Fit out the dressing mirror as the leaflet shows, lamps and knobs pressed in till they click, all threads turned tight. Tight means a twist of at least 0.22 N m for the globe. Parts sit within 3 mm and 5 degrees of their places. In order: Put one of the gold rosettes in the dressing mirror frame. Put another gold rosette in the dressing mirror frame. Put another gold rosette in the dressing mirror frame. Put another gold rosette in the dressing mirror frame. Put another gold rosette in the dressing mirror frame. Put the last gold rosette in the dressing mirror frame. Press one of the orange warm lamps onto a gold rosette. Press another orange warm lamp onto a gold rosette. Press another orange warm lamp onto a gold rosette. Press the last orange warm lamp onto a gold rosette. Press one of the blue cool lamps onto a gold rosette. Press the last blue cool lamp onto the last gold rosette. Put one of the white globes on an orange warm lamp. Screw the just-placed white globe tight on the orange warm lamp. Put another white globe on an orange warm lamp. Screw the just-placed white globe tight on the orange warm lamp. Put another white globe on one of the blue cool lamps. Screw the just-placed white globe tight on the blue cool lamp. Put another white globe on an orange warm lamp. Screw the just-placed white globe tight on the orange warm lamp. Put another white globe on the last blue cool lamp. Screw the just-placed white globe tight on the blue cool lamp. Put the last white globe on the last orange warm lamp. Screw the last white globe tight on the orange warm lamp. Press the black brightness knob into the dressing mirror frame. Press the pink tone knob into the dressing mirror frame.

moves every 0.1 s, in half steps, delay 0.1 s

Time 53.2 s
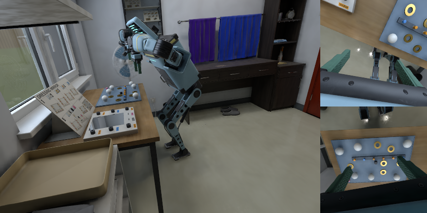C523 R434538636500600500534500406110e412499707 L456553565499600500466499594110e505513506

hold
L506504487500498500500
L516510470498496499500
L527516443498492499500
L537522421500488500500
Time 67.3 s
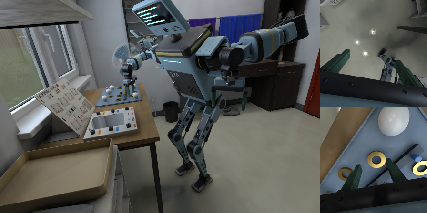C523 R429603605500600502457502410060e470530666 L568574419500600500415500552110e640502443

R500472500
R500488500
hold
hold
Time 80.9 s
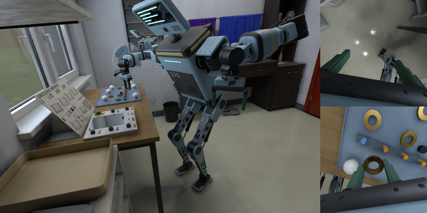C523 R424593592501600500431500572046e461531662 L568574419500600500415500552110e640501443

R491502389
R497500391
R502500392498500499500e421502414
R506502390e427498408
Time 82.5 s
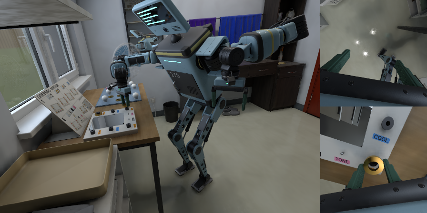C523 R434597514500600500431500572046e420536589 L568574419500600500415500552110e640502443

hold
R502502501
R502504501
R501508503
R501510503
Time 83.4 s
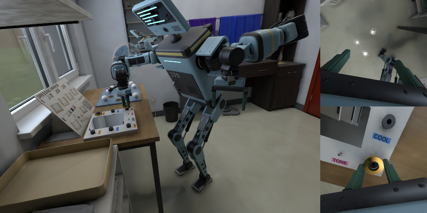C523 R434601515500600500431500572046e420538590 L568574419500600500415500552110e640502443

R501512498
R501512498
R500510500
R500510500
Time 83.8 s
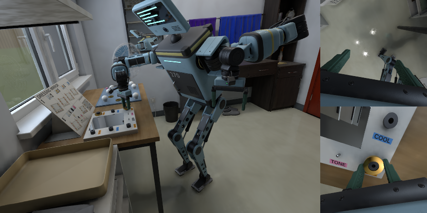C523 R434603515500600500431500572046e420539589 L568574419500600500415500552110e640502443

R500512500
R500512500
R499510502
R500506500
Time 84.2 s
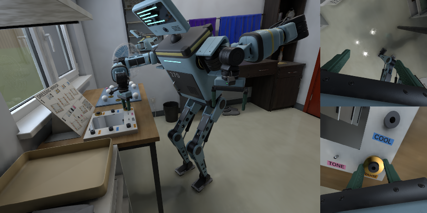C523 R434605515500600500431500572046e420540589 L568574419500600500415500552110e640502443

R500500500
hold
hold
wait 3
R500500500500500500514
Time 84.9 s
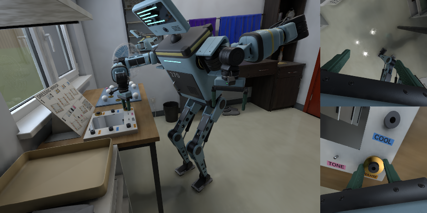C523 R434605515500600500431500572045e420540589 L568574419500600500415500552110e640502443

hold
hold
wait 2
R499498502
hold
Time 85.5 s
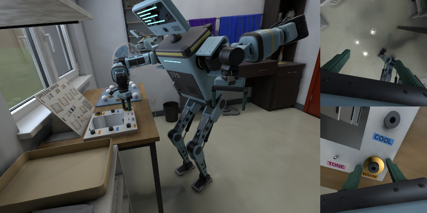C523 R434605515500600500431500572059e420540589 L568574419500600500415500552110e640502443

R500486500
R500468500499500497500
R494456515
R488456538500500500500
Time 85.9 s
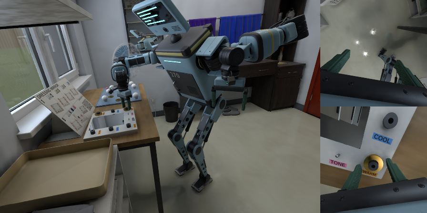C523 R434602515500600500431500572059e420539590 L568574419500600500415500552110e640502443

R481462567
R475474589
R469484605
R469490608e531488606
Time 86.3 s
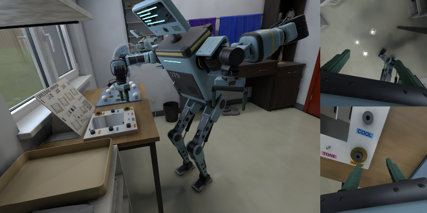C523 R430594528501600500431501572059e421535604 L568574419500600500415500552110e640502443

R469496608502498501500e538486604
R469498608
R469498608
R469498608
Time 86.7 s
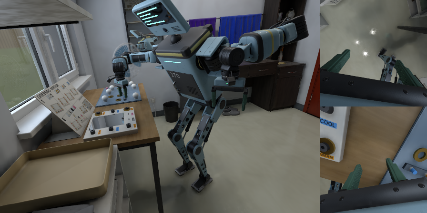C523 R423593551500600499430501571059e429533628 L568574419500600500415500552110e640502443

R469502608503500499500
R469500608503498499500
R469500608
R469500608
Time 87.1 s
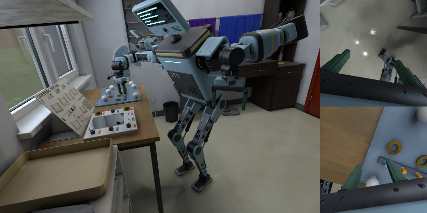C523 R417592574501600500430501571059e442532646 L568574419500600500415500552110e640502443

R469500608
R468498607
R469500605502498501500
R471500606
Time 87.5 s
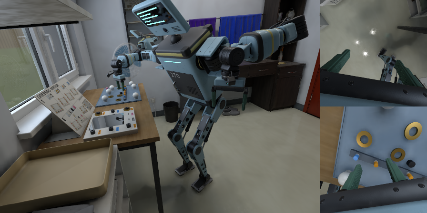C523 R409592600501600499429501571059e459531660 L568574419500600500415500552110e640502443

R469500608e543498525
R471500606e535504519
R469500608503498499500
R469500608
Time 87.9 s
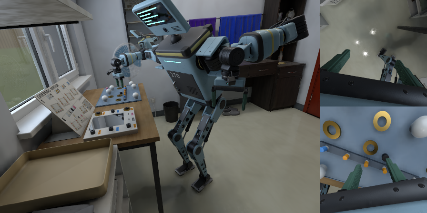C523 R403593620500600499429501570059e466531664 L568574419500600500415500552110e640502443

R471500609
R471498606
R469500608500498500500e502504501
R471502606e492508497
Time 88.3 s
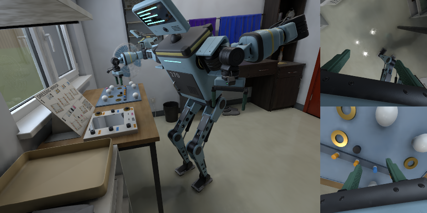C523 R396593643501600500428501570059e469530666 L568574419500600500415500552110e640501443

R472504604e483504493
R471508602503500499500e476500489
R476512581e475502487
R484514555
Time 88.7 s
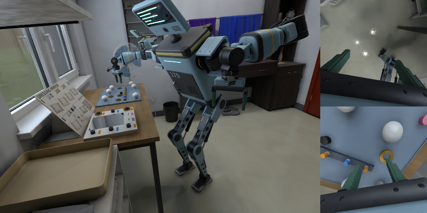C523 R390594666501600499428501569059e466531664 L568574419500600500415500552110e640502443

R490510529
hold
hold
R500500500
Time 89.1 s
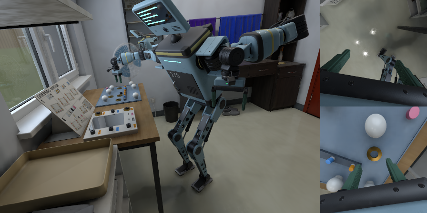C523 R387596674501600500428500569059e462531662 L568574419500600500415500552110e640502443

hold
R497512501
R494528498
R492546497
